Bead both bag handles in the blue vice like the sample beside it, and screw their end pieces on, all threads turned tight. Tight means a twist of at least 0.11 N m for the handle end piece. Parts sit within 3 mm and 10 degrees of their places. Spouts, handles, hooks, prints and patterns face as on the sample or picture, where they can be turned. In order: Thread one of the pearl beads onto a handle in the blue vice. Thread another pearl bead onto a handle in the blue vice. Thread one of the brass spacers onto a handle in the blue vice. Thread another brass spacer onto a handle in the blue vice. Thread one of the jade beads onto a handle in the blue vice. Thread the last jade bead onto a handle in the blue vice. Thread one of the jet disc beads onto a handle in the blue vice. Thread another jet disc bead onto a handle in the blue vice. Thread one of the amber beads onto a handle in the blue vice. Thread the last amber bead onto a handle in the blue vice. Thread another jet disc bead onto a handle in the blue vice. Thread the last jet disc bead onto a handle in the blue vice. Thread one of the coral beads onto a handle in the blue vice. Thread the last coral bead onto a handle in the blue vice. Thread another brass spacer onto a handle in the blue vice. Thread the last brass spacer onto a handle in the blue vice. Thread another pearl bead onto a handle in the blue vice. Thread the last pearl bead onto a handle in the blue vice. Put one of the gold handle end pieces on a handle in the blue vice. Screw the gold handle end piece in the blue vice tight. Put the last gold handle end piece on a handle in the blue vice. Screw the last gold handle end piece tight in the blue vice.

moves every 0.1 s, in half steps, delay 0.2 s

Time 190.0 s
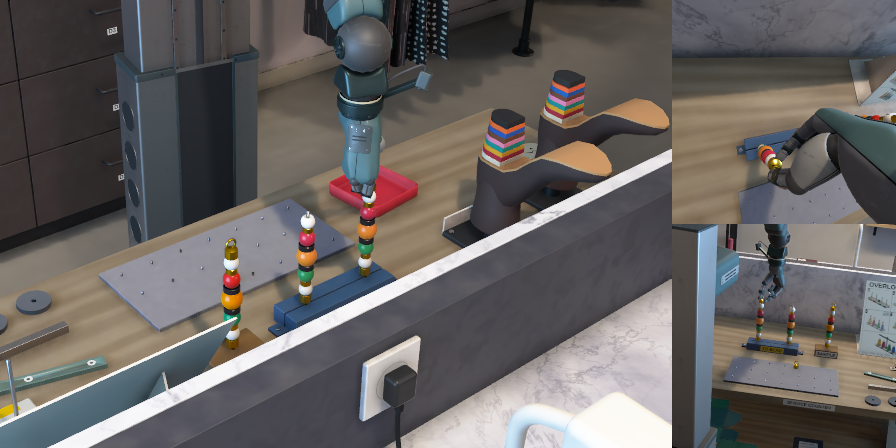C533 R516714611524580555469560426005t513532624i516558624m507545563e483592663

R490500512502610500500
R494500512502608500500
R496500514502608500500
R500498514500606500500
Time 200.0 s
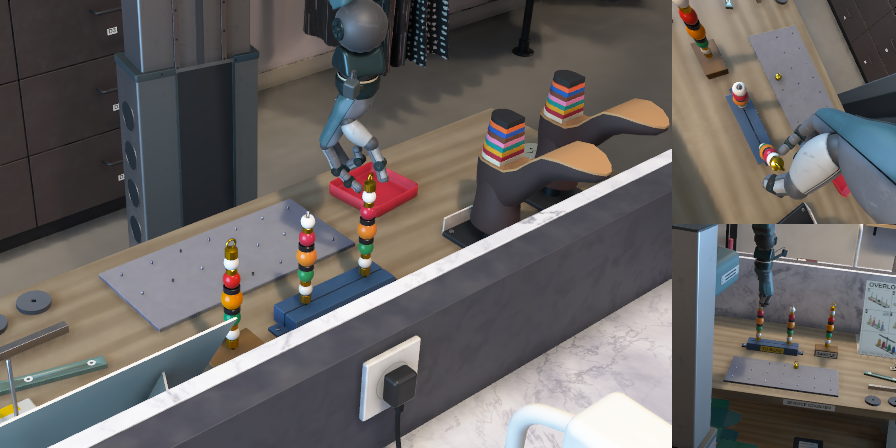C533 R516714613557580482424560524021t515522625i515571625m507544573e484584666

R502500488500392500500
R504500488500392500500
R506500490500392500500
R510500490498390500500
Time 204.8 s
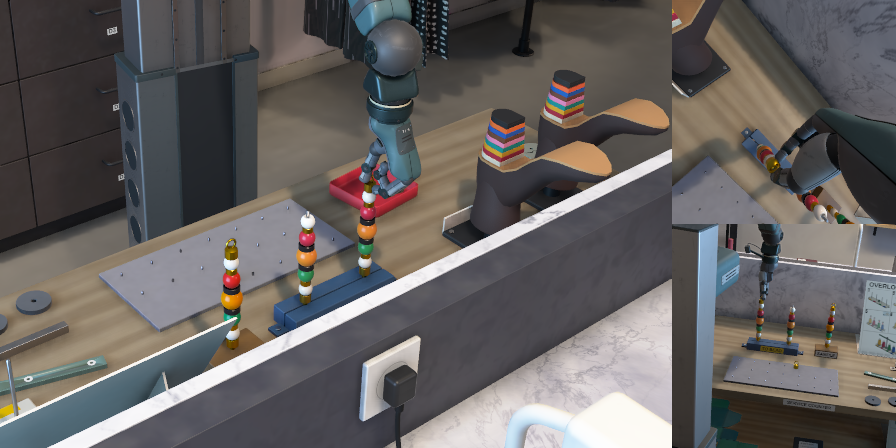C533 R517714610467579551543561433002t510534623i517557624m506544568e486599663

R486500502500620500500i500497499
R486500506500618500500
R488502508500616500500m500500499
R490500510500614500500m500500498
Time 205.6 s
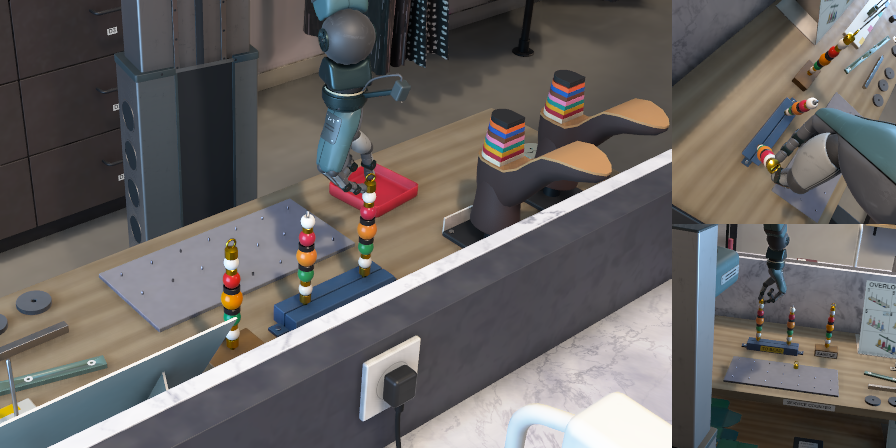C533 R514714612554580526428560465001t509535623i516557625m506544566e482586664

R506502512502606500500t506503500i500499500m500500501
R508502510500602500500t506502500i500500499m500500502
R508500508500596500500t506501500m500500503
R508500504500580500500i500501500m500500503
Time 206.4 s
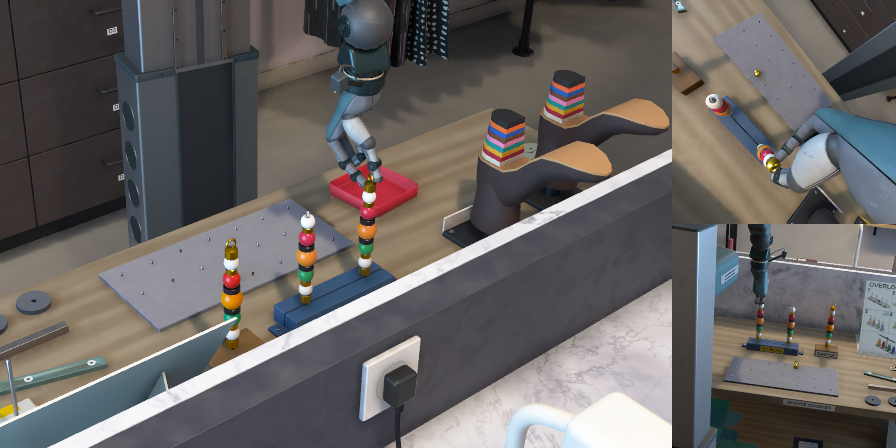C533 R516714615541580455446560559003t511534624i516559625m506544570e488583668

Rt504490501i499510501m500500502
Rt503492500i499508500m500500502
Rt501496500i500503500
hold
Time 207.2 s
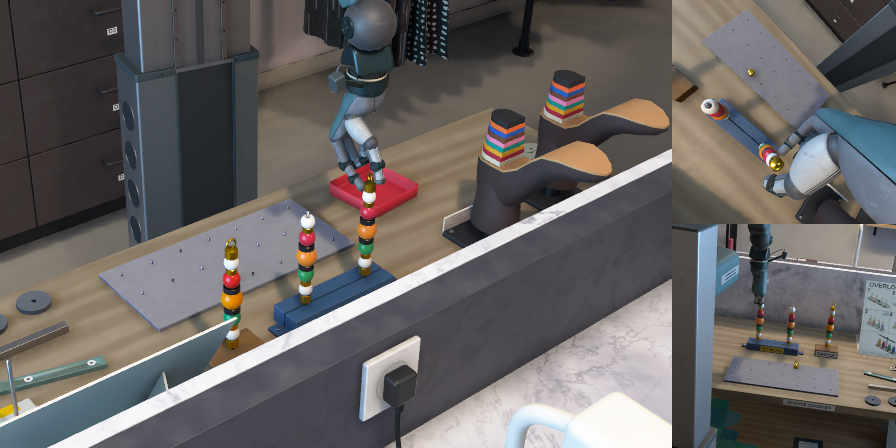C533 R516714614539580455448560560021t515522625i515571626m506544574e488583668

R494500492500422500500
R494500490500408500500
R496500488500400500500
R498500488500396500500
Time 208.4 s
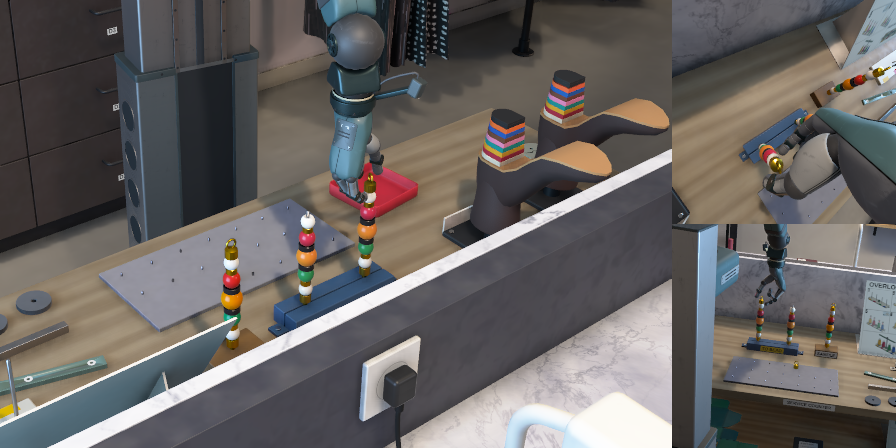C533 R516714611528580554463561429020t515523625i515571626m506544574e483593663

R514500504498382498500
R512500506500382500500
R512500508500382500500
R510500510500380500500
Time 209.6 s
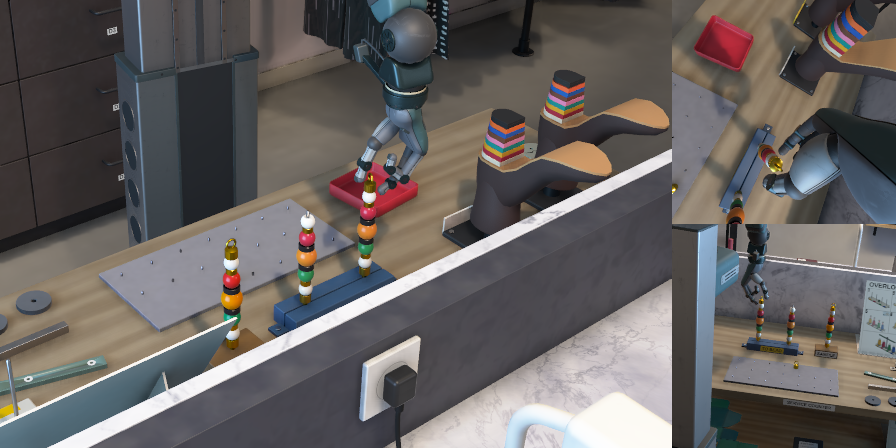C533 R518714613452580463564560548020t515523625i515571626m506544574e493591668

R488500504500392500500
R488500502500398500500
R488500502500408500500t500507500i500493500
R490498502500432500500t500503499i500497499
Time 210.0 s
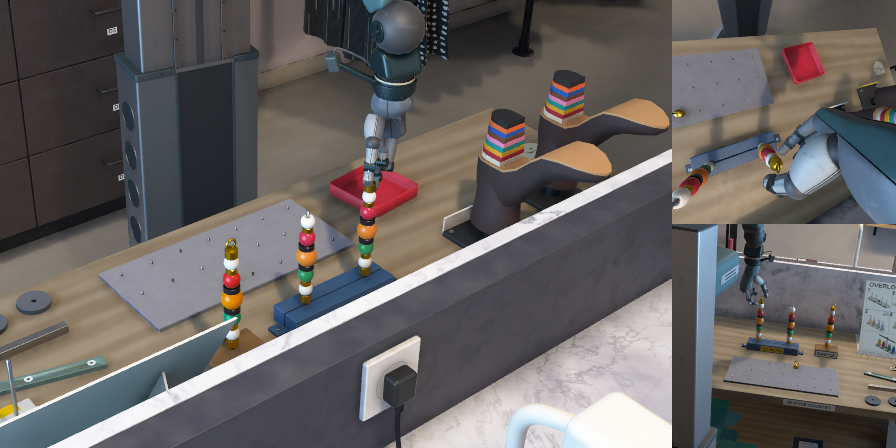C533 R517714614493580440509560579020t515523625i515571626m506544574e491586669

R492498502500454500500t500508498i500492498m500500499
R496500504502476500500t499500500i500495500m500500501
Rt500498501i500498501m500500501
R500500502500500500500t500499500i500498501
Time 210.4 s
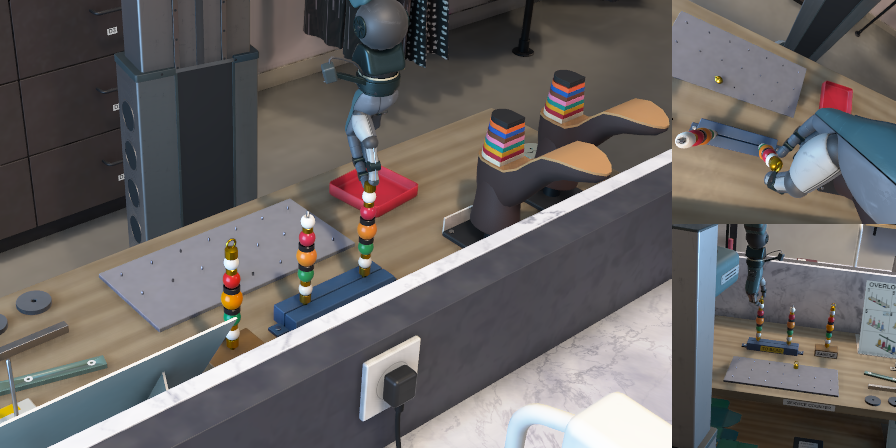C533 R516714614520580443474560575012t515527624i516564624m506544573e490584669

Rt500504499i500498499
Rt501511498i501492498m500500498
Rt501516496i502487495m500500497
Rt501516496i502487496m500500497
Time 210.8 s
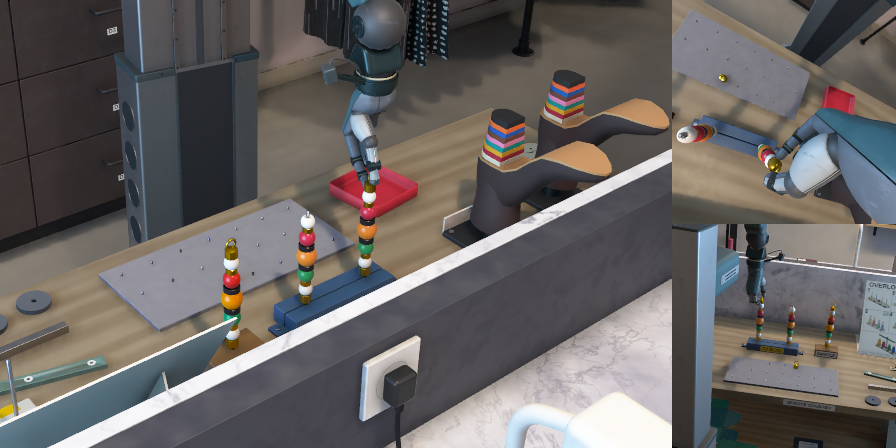C533 R516714614521580443473560575013t515526624i516562625m506544574e490584669

R500500502500502500500t501517495i502487495m500500497
R502500502500514500500i502487496m500500497
R506500502500532500500m500500497
R510502502500558500500m500500497
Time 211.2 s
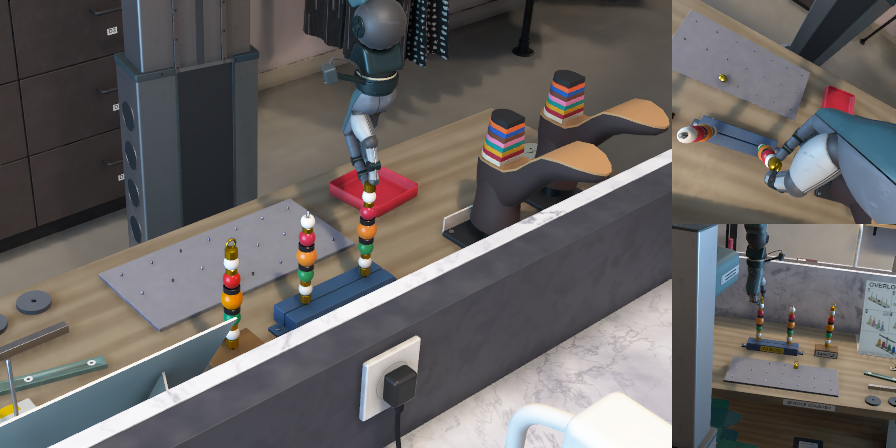C533 R516714614519580443474560576010t516527624i516560624m507544571e490584669

R512502500500580500500
R514502498500594500500i502489496m500500497
R516502494500604500500
R516500492498610500500m500500497
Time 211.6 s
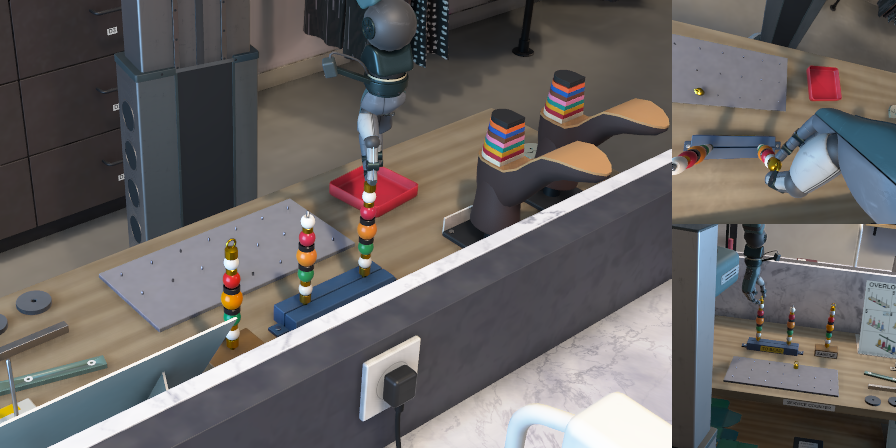C533 R517714614491580441511560579009t514527624i516559624m507544567e492587669

R514500488498612500500
R512502486498612500500t504517495m500501498
R510502484498614500500
R506500482498616500500
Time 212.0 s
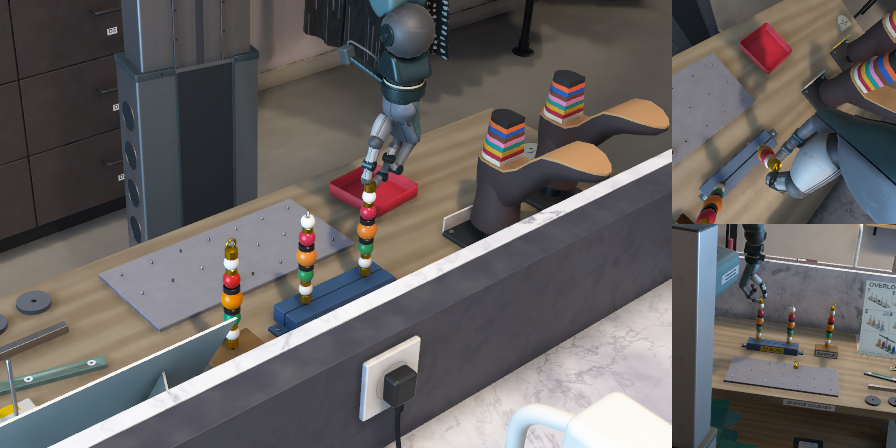C533 R518714614451580465565560547009t514527624i517558624m507544564e493594668

R503500478498618500500
R497500476498618500500t498512497i501490497
R493500478498618500500
R489500480500620500500
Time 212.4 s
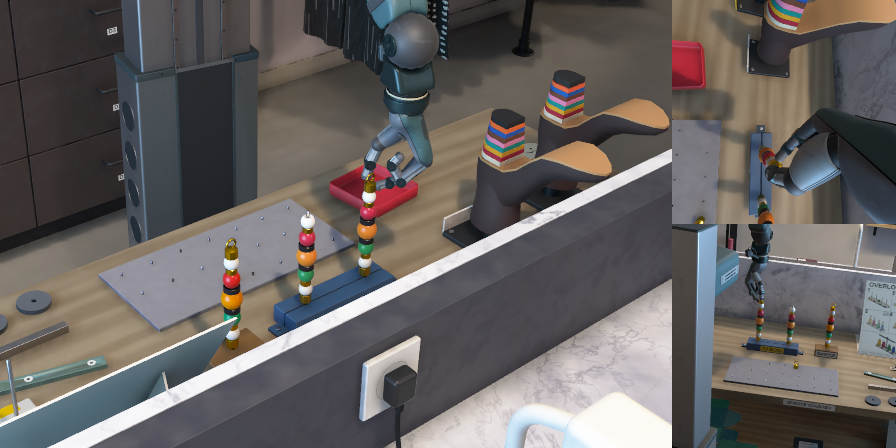C533 R519714613441580514577560482003t520533623i517557624m507545563e491599665

R484500484500620500500
R480500487500620500500
R478500491500618500500
R478500497500618500500t496511496
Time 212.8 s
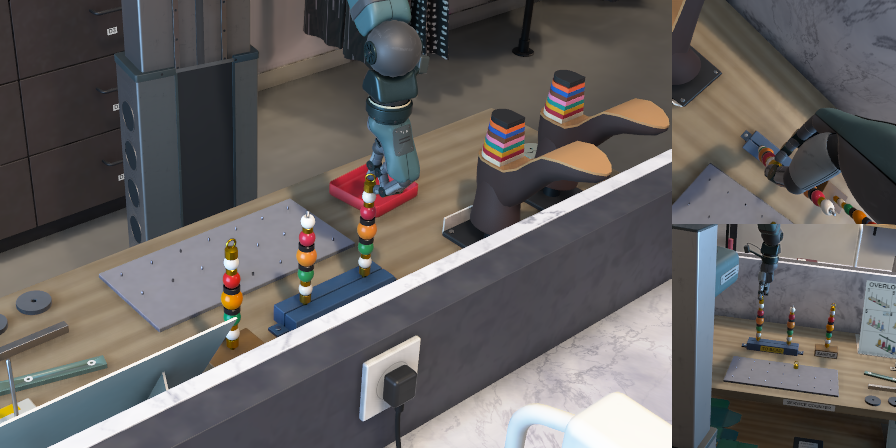C533 R518714611473580554535560428003t519533623i516556624m507545563e486599663

R478500501500616500500
R478500507500614500500
R480500511502614500500
R484500514502612500500t496510497i502490496
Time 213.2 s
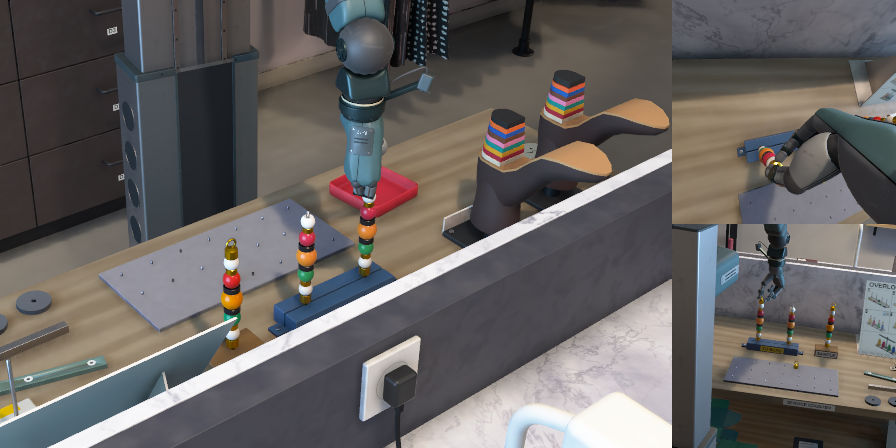C533 R516714610524580555469560426002t519533623i516556624m507545563e483592662

R488500518502610500500
R491500520502608500500
R495500522502606500500
R499500522500604500500
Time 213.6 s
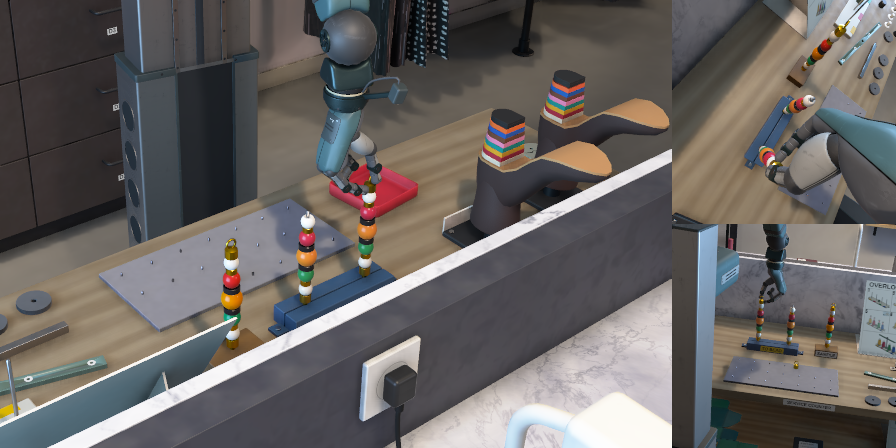C533 R515714611557580520425560473003t518533623i517557624m507545563e482586664

R503500520500604500500
R508500518500598500500
R510500516500586500500
R512500512500566500500
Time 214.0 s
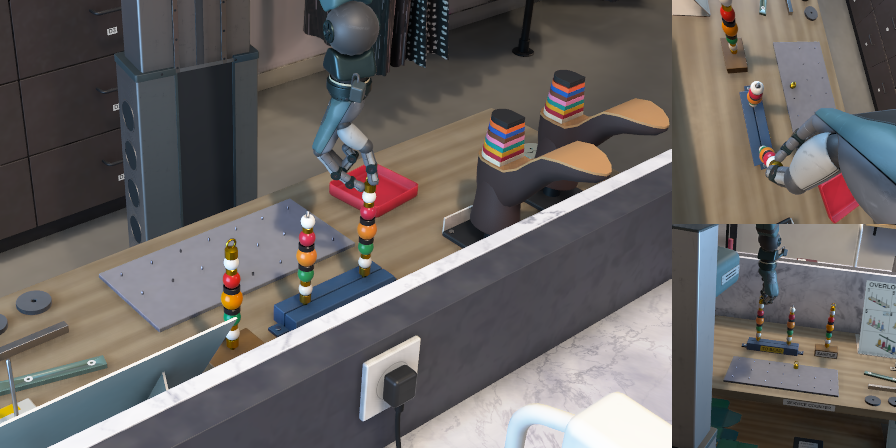C533 R514714613555580475427560533003t518533623i517557624m507545563e485583667

R510500508500544500500t497508497i501492497
R510500502500522500500t498503499i500497499
R510500498t500499500i500501500
Rt500497500i500503500
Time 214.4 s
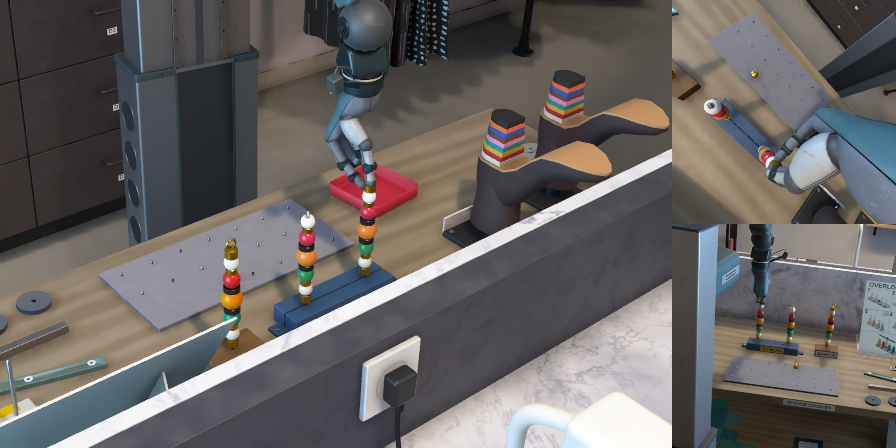C533 R515714614539580455448560561003t518533623i517557624m507545563e487583668

Rt499494500i500505500
Rt497489501i499511501m500498503
Rt497491501i498513501m500500506
Rt497496501i498511501m500500506
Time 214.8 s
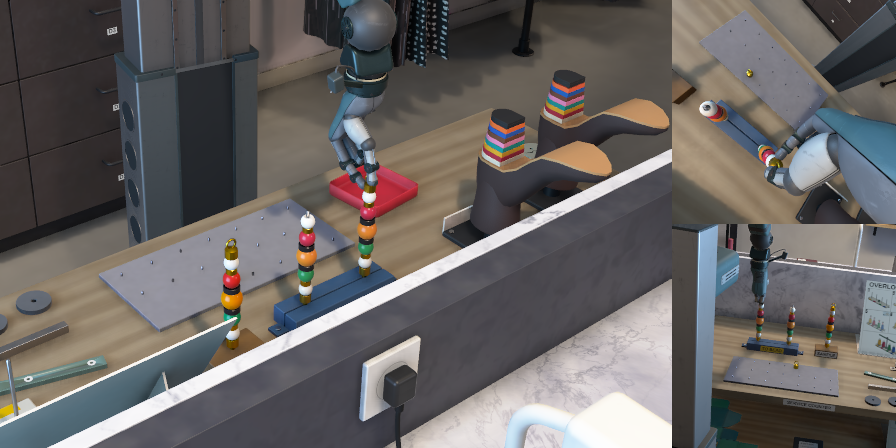C533 R516714614538580454449560562010t518529623i517562624m507545563e488584668

Ri499503500m499500506
R498500500500488500500i500499500m499499505
R498500498500472500500i500497500m500499504
R496500494500450500500m500500502
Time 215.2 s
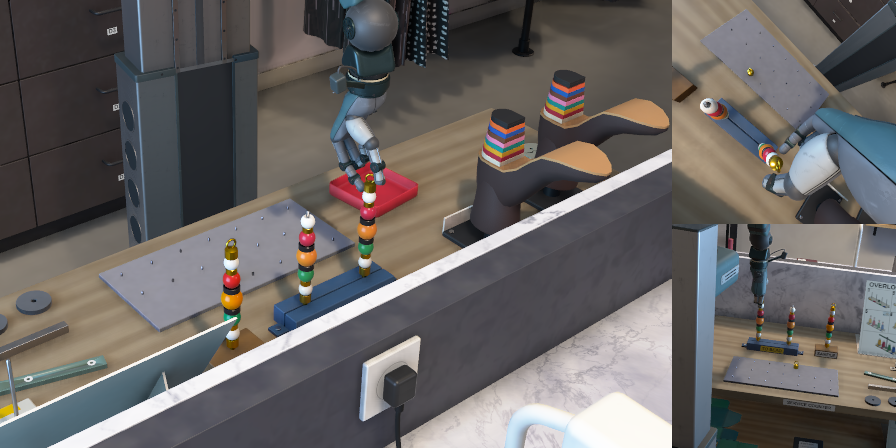C533 R516714614539580455448560561021t515523625i515573625m506544571e488584668

R494500492500430500500m500500501
R494500490500416500500
R494500488500408500500
R498500488500402500500
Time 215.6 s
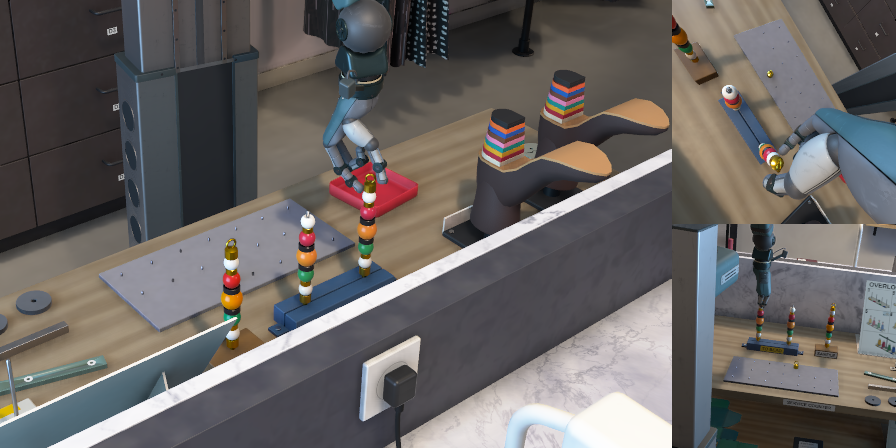C533 R516714613554580474428560535020t515523625i515571626m506543574e485584666

R500500488498400500500
R502500488498398500500
R504500488500398500500
R506500490500396500500
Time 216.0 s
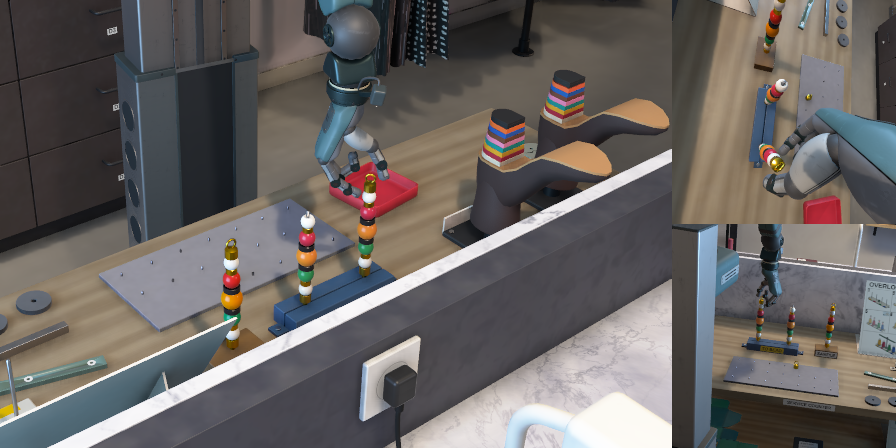C533 R516714612558580516423560478019t515523625i515571626m506543574e483587664

R508500490500396500500
R510500492500394500500
R512498496500392500500
R514500498500390500500
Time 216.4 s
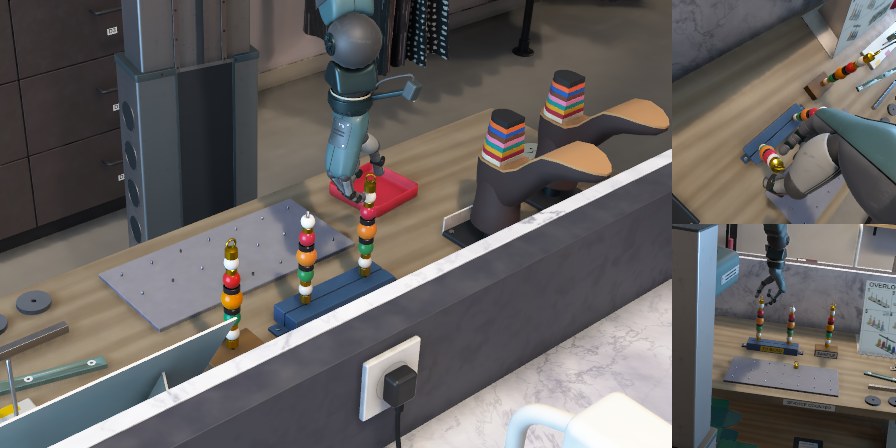C533 R516714611535580549453560436019t515523625i515571626m506543574e483592663

R514500500500390500500
R514500502500388500500
R512500506500388500500
R510500508500388500500
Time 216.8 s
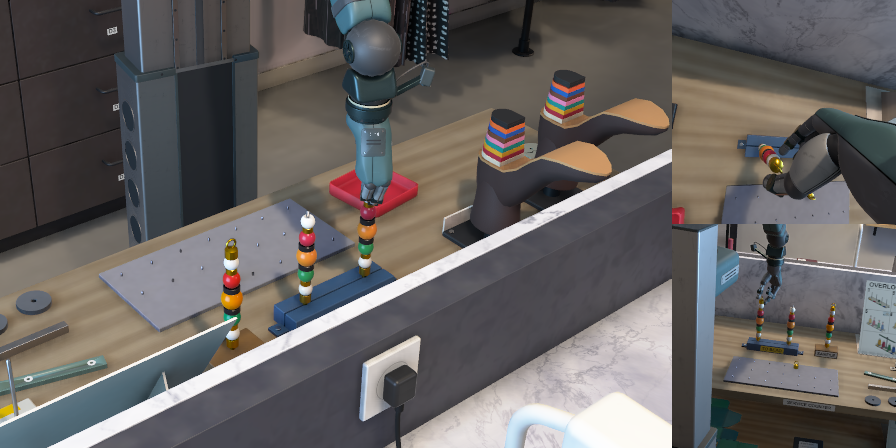C533 R517714611483579558522561424019t515523625i515571626m506543574e486599663

R510500510500388500500
R508500510500392500500
R504500512500402500500t500504500i500496500
R504498510500422500500i500495500
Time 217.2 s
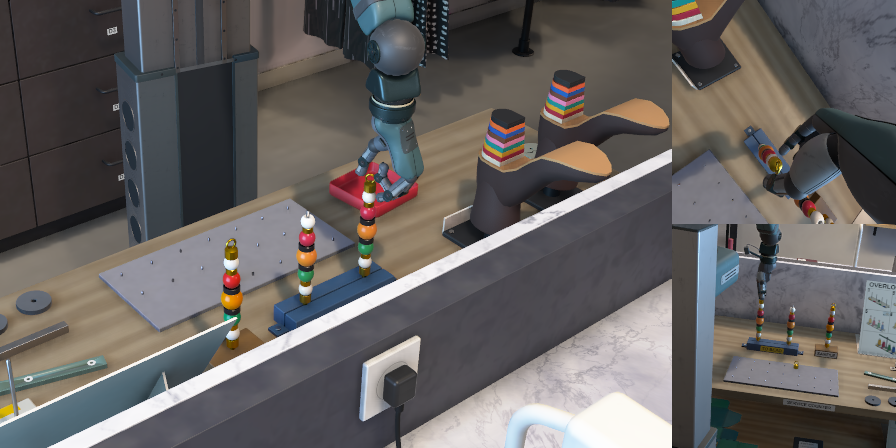C533 R518714612446580527571560465019t515523625i515571626m506543574e490599665

R506498506500446500500t501507499i501494499m500500499
R504500504500470500500t500501500i500494500m500500501
hold
Ri500496500
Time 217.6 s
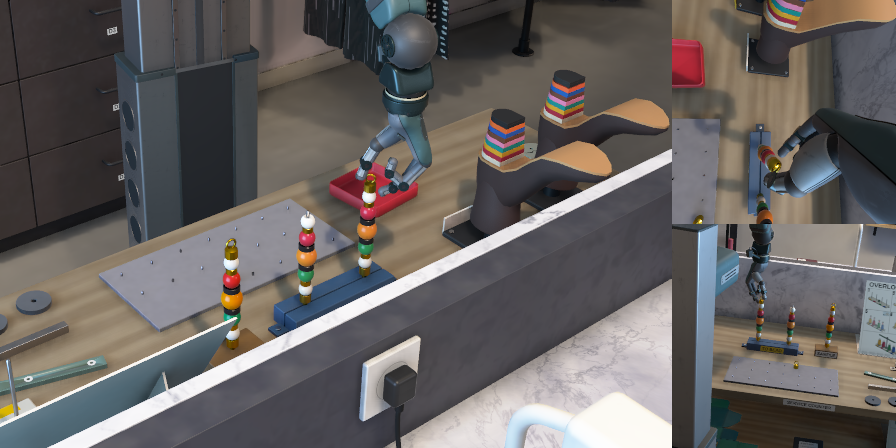C533 R519714613440580497580560504014t515525625i516566625m506543573e492597667

Rt500505499i500497499
Rt500512497i501493497m500500498
Rt501517496i502488496m500500497
Rt501518495i502489496m500500497
R502500498500506500500m500500497
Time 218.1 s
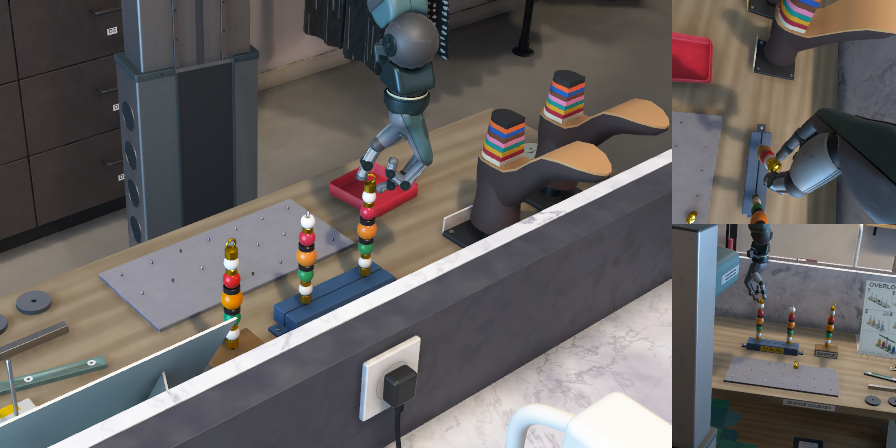C533 R519714612440580496580560506010t515526624i516559624m506543573e492597667

R502502498500522500500t503516496i501490497m500500497
R500500496500546500500t504510498i501492498m500500497
R496500494500574500500t504502500i500498500m500500497
R494500490500598500500t505500500i500501500m500500497
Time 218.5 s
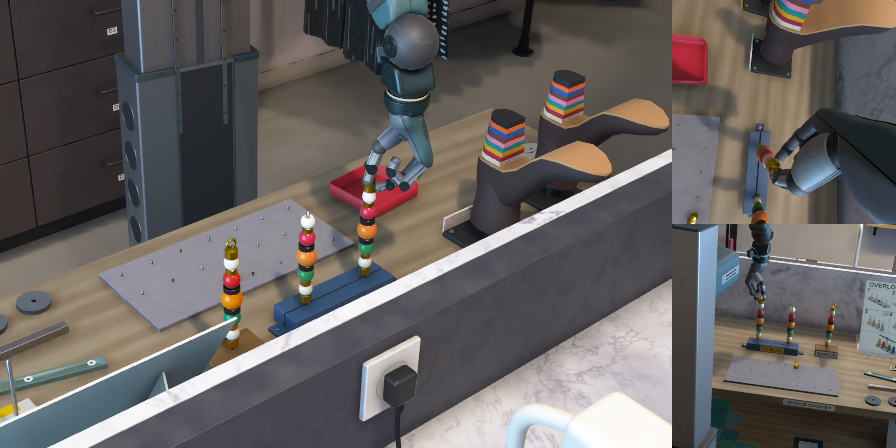C533 R519714612440580502580560497000t511535622i516555623m506543570e492599666

R490500488500614500500t505501500m500501499
R488500490500622500500t505504500i500497500
R486500494500624500500m500500501
R484500496500624500500
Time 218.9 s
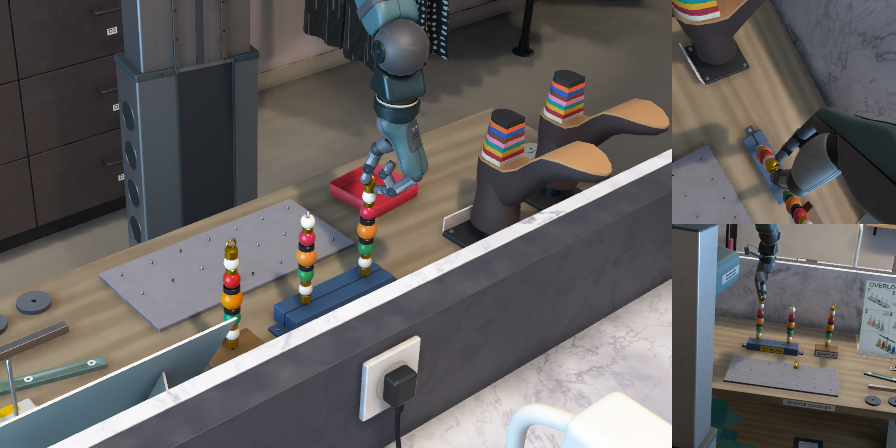C533 R518714610456580542558560445002t511533623i516557624m506544567e488600663

R484502500500622500500t506505500i501496499m500500501
R484502504500622500500
R488500508500620500500t506505499i500496499
R490500510500618500500i500496499m500500499
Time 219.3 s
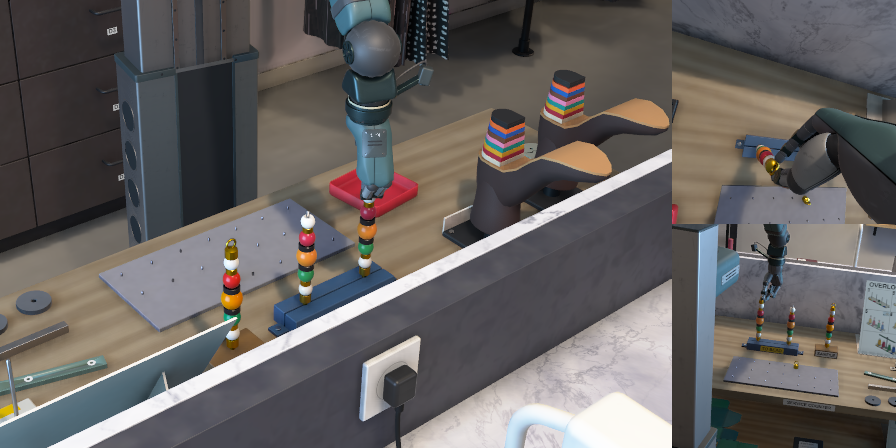C533 R516714610498580560502560420000t509535623i516556625m506544568e484597662

R492502512500616500500t506502500i500497499m500500498
R494502514500612500500t506500501i500498500m500500499
R498502514500604500500i500499500m500500501
R502502510500590500500t506500501m500500502
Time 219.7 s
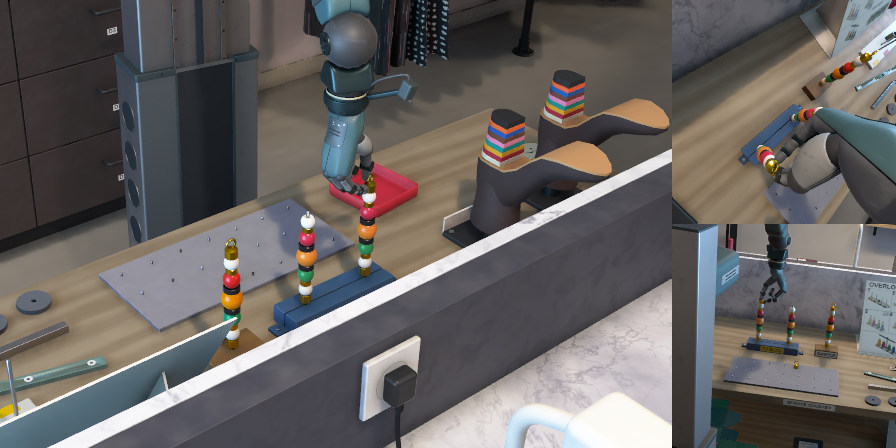C533 R514714612548580536436560452000t509536623i516556625m506544567e482588663

R504502506502566500500i500499500m500500503
R506502502502542500500t507499501i500501500
R508502498500520500500t506495501i499505500m500500502
R510502496t506490501i499511500m500500502
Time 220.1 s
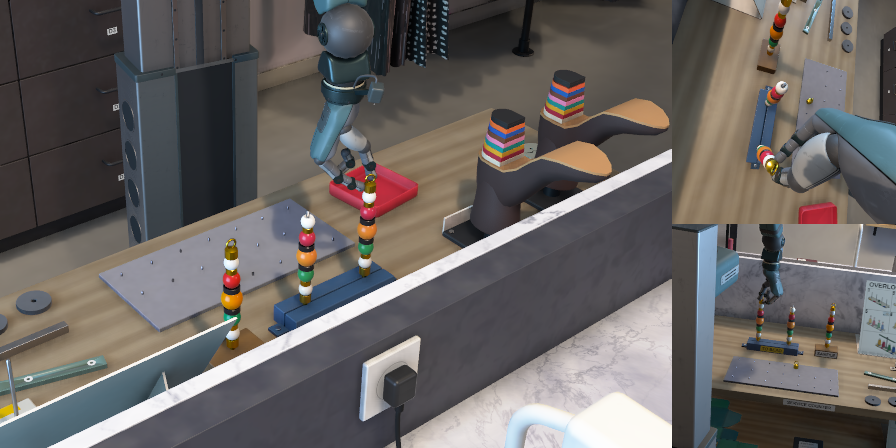C533 R514714613560580506421560492000t509535624i516556625m507544569e483585665

Rt506488501i499513500m500500502
Rt507489501i500511500m500500502
Rt504494500i500506500m500500502
Rt501498500i500501500
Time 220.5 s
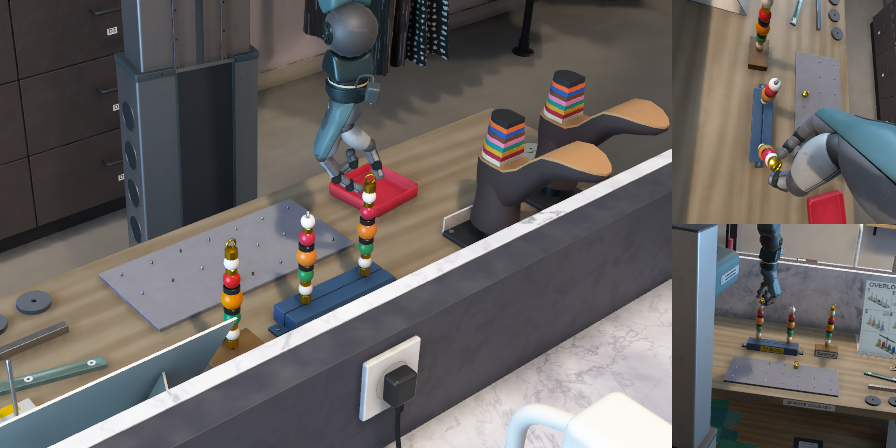C533 R516714613560580501420560498016t514525625i515568625m507544572e483585665

Rt499500500m500500501
hold
R500500498500488500500
R500500496500472500500
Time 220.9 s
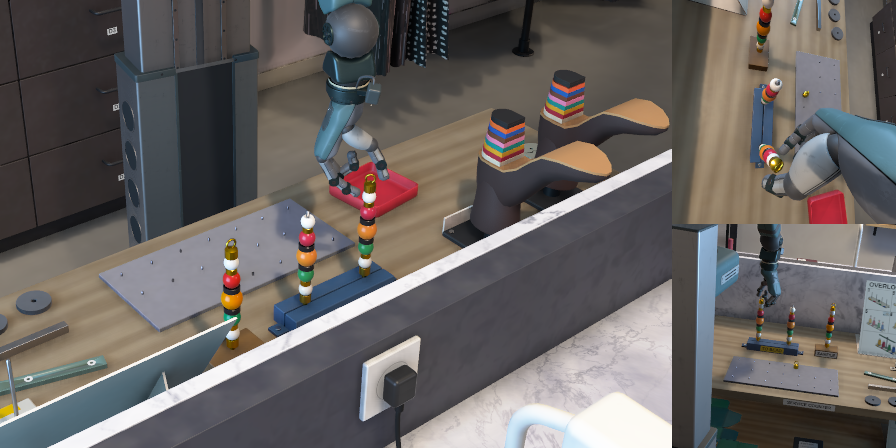C533 R515714613560580501420560499021t516522625i515571625m507544574e483585665

R502500492500446500500
R504500490500424500500
R504500490500408500500
R506500490500396500500
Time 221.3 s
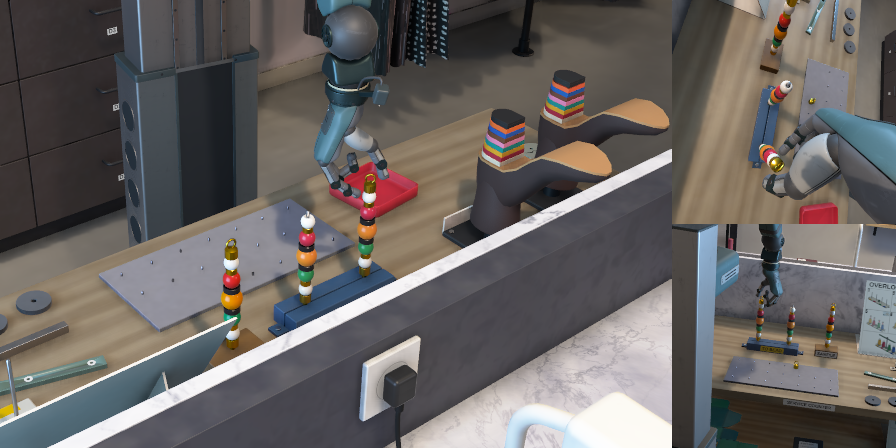C533 R516714612557580518424560476021t515522625i515571625m507544574e483587664

R508500490500390500500
R510500492500388500500
R514500494500388500500
R514500498500386500500
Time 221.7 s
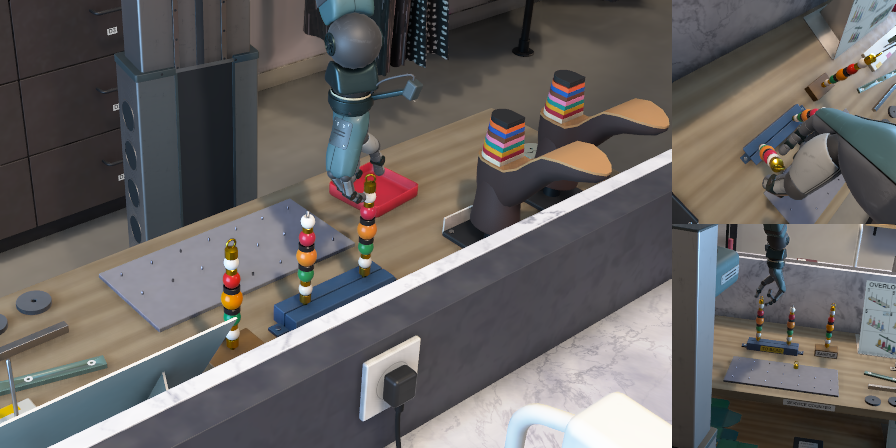C533 R516714611534580550455560434021t515522625i515571625m507544574e483592663

R514500502500384500500
R514498504500384500500
R512500506500384500500
R512500508500382500500
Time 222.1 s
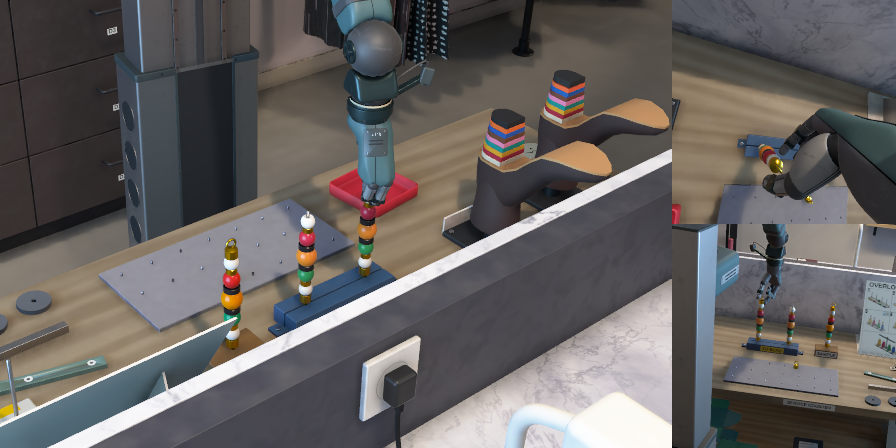C533 R517714611479580557527560425021t515522625i515571625m507544574e487599663

R508500512500382500500
R506500514500382500500
R502500514500382500500
R500498514500384500500
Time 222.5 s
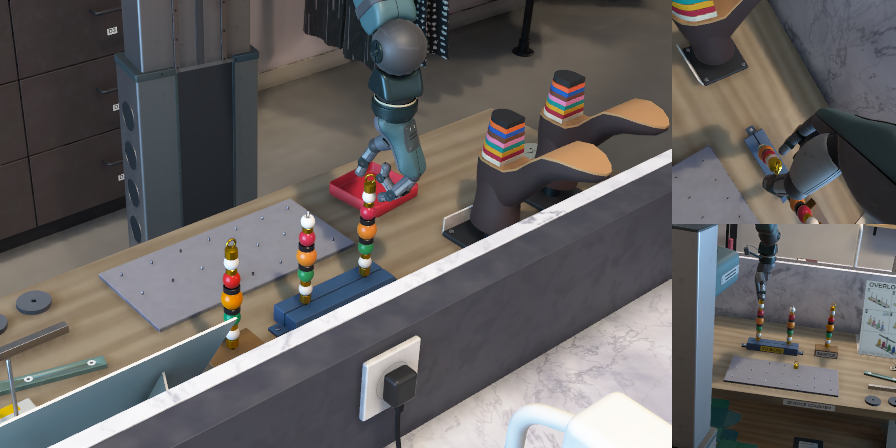C533 R518714612446580527571560464021t515522625i515571625m507544574e490599665

R498500514500386500500
R494500512500386500500
R492500512500388500500
R490498510500390500500
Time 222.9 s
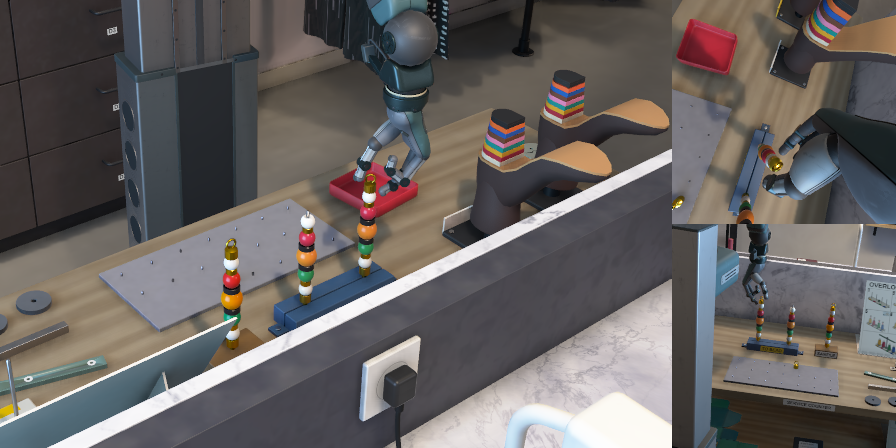C533 R518714613444580477574560530021t515522625i515571625m507544574e493594667

R490500508502396500500
R488500504502406500500t500504500i500497500
R492500502500426500500t500512500i500489500
R494500506500448500500t500509500i500491500
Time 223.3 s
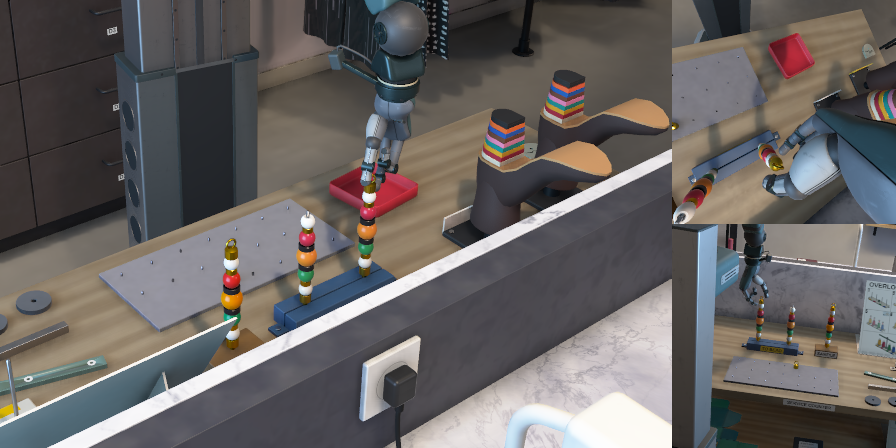C533 R517714614483580442523560577020t515522625i515571625m507544574e492587669

R496500506500472500500t500507499i500494499
R498498502500490500500t500506498i501495498m500500498
Rt500509497i501493498m500500497
Rt501510497i501493498m500500497
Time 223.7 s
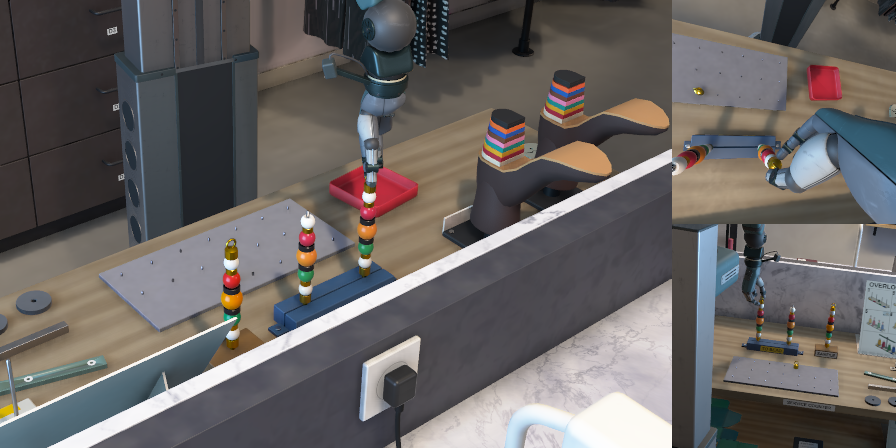C533 R517714614503580440497560580008t515531625i515562625m507544574e491585669

Rt501510497i501492498m500500497
Rt501511497i502491497m500500497
Rt501512497i502490497
R502500502500512500500t501513496m500500498
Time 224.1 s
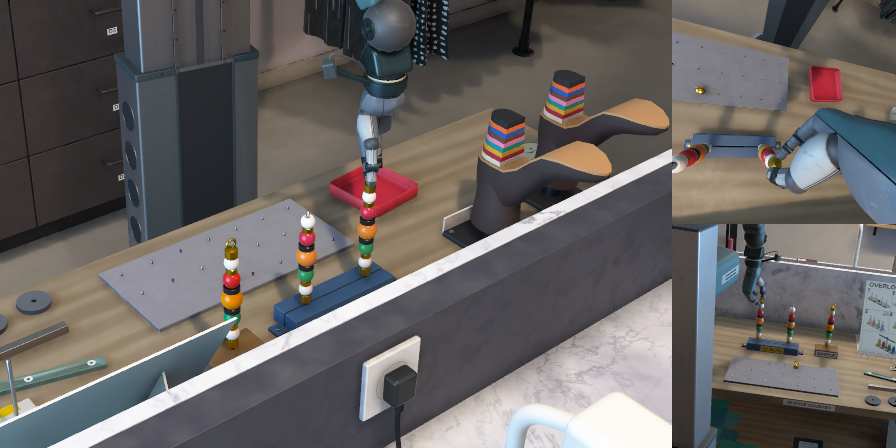C533 R517714614503580440496560580005t515532624i516561625m507544570e491585669

R504500502500528500500t501514496i501489497
R508500500500550500500t501515495i501488496m500500498
R512500498498572500500
R514500496498588500500t502517494i502487495
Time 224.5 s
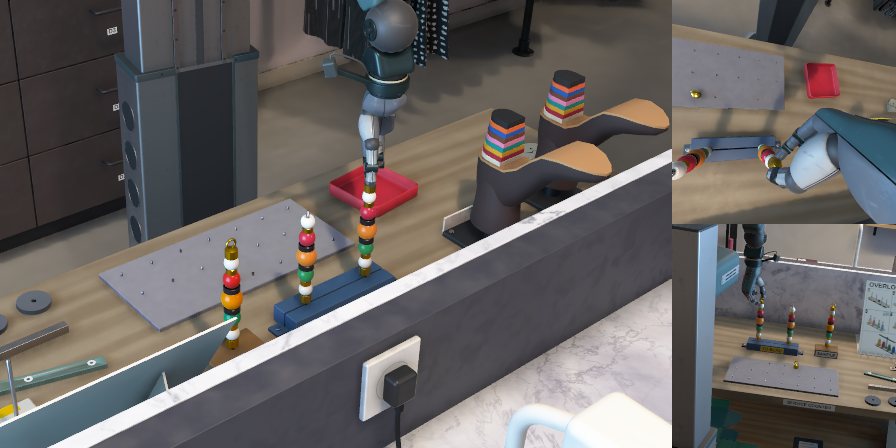C533 R517714614494580441508560580005t515532624i516560625m507544567e492587669

R514500492498598500500t503518494i502487495m500500499
R512500490498604500500t504519493i503486495
R510500488498608500500
R508500486498610500500t504521492i502485494m500500498
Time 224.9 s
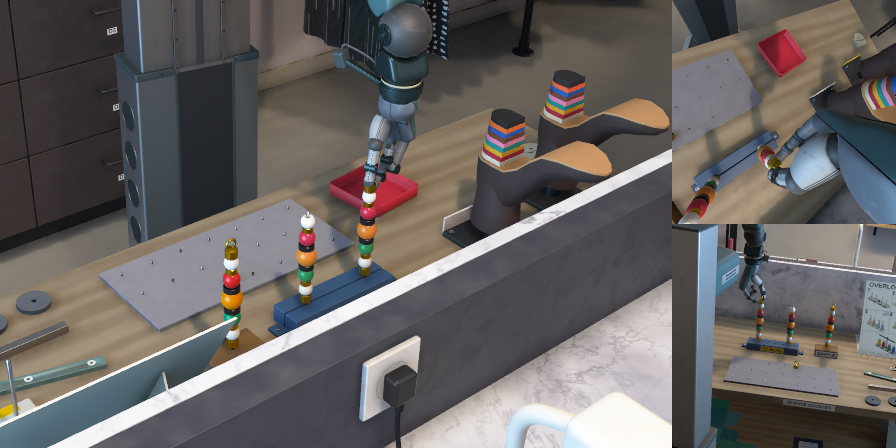C533 R518714614458580457555560558004t514533624i516558624m507544566e493592668

R506500484498610500500
R502500484498610500500t505523491i502483493
R500498482498612500500
R496500484500612500500
